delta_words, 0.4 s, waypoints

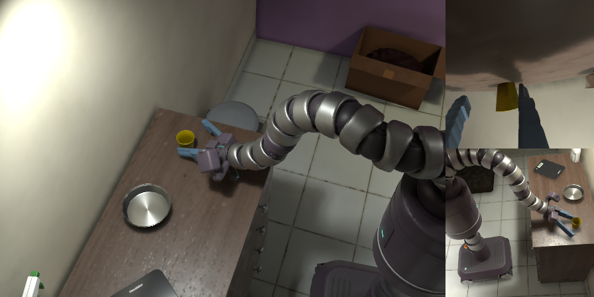R -165 1382 979, -78 47 42, -47 0 -88, 116. Camera 1409, -2 81 58, 100 2 0

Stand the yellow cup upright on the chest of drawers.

R down 5 away 5 tipaway 0 close 53
